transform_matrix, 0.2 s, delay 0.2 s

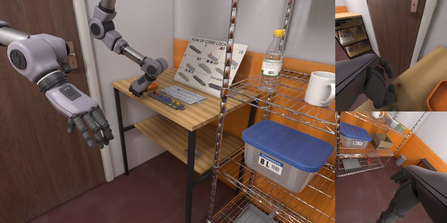R 167 -271 969, 0 0 -100, 100 0 0, 96, tips 15 -12 123, 26 105 124, 5 106 125, -16 106 122, -40 102 103. L -19 345 819, -25 43 -87, 75 65 10, 6, tips 15 -32 108, 22 -61 109, 5 -44 74, -11 -40 66, -27 -38 59. Base. Camera 528 -640 1273, -32 83 -45, 94 35 -1
right matrix: 0.001 1.000 -0.001 0.167 1.000 -0.001 0.000 -0.271 0.000 -0.001 -1.000 0.969; gripper: 0.096; thumb: 0.015 -0.012 0.123; index: 0.026 0.105 0.124; middle: 0.005 0.106 0.125; ring: -0.016 0.106 0.122; little: -0.040 0.102 0.103
left matrix: -0.608 0.752 -0.254 -0.019 0.625 0.651 0.432 0.345 0.490 0.104 -0.865 0.819; gripper: 0.006; thumb: 0.015 -0.032 0.108; index: 0.022 -0.061 0.109; middle: 0.005 -0.044 0.074; ring: -0.011 -0.040 0.066; little: -0.027 -0.038 0.059
base: 0.000 0.000 0.000

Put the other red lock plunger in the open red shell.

left matrix: -0.591 0.769 -0.243 -0.025 0.640 0.631 0.439 0.357 0.490 0.104 -0.865 0.805; middle: 0.005 -0.044 0.073
